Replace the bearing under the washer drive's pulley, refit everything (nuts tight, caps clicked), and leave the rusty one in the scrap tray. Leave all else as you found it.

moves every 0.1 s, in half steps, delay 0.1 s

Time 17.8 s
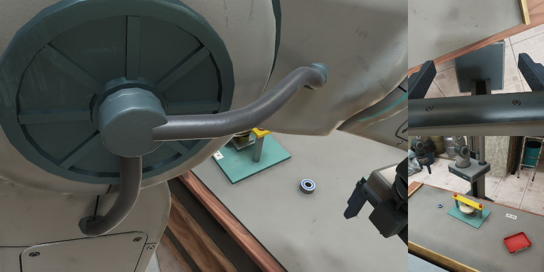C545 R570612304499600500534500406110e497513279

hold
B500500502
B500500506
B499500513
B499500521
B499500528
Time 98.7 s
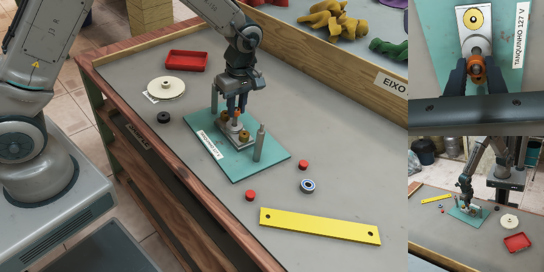C545 R527636415500600500412500452024e460525387

R493462542500510500500
R493496562500516500500
R493524581500520500500
R490538593500522500500
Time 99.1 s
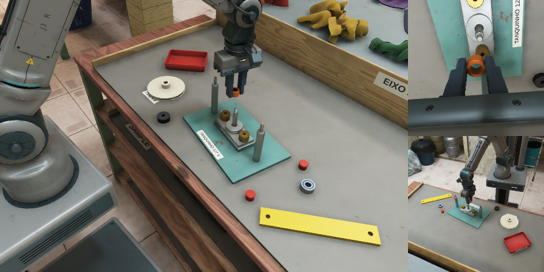C545 R526630426500600500408500461024e459527393

R487544598500524500500e518536555
R488544601500526500500
R488544601502526499500
R488546600502524499500
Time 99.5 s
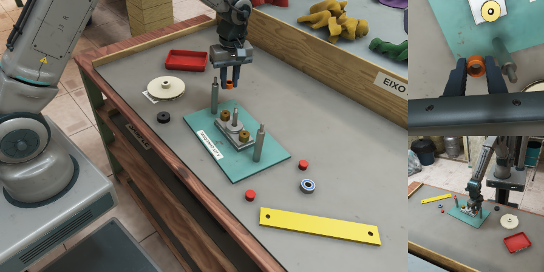C545 R524638444500600499403500476024e461533403

R489542591502522499500
R492540579500520500500
R494548556500514500500
R496560535502510499500
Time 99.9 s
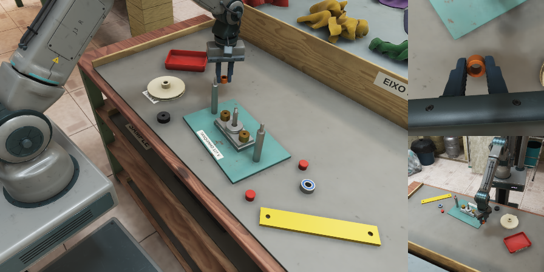C545 R521647464500600500400500493024e463543416

R499562517
R500558506
R500544500
R499528498
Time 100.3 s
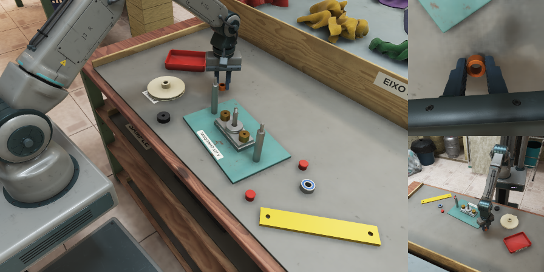C545 R521660469500600500400500497024e465551422

hold
hold
R500504500498500501510
R500504500500500500508
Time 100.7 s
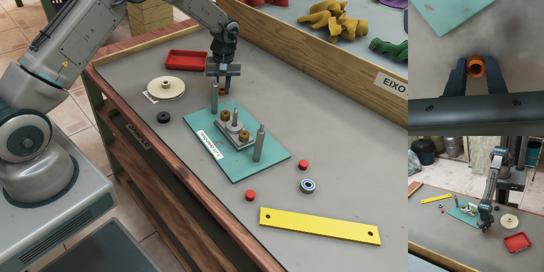C545 R521663469500600500400500497024e466553422

R500504500500500500500
hold
R499498498
R499478498
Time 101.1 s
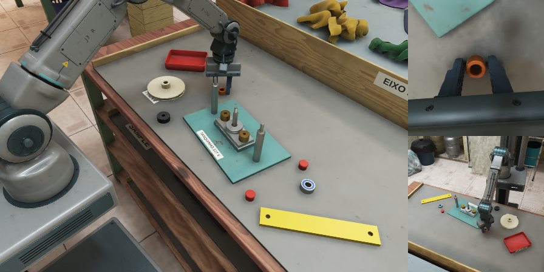C545 R521663469500600500400500497032e466553423

R500452500
R501424502
R500406500
R501400496e481456470
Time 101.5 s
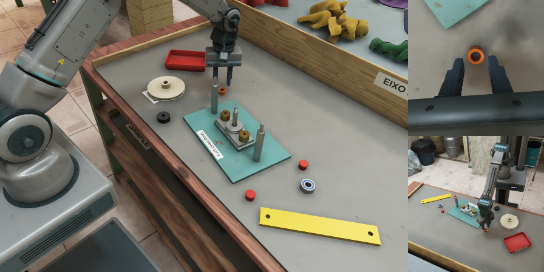C545 R521651469500600500400500497032e464549421

R500404487500504500507
R501416468500510500500
R499430448500516500500
R499444425500522500500
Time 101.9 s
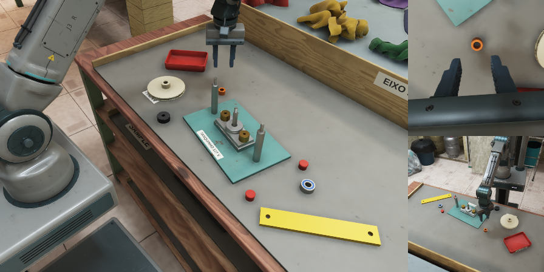C545 R521632464501600500400501502039e459539414

R501452410499528502500
R502454401499532502500
R502456401500532500500
R500460408500528500500
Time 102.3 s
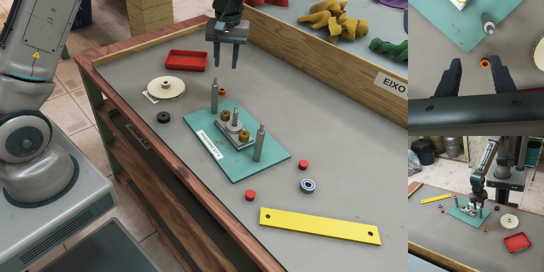C545 R521620442500600500403500526039e452526400

R499470419500526500500
R501500433498522501500
R501530448498516501500
R502558470
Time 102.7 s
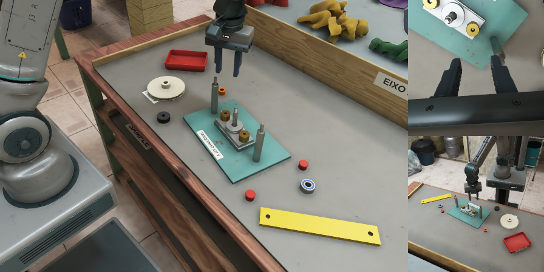C545 R521618428500600500408500540039e449522395

R501570489500504500500
R500564500
R500548500
R498526501
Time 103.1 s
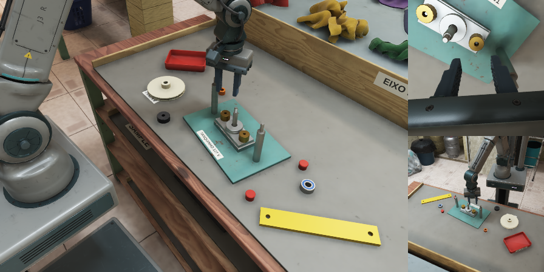C545 R521632426500600500410500543039e452525397

R500508500
hold
R500500500
R500502500
R500516500
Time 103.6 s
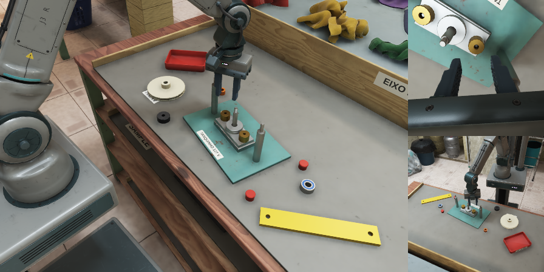C545 R521634426500600500410500543039e454526398

R500534500
R500552500
R500558500e528520509
R499552498
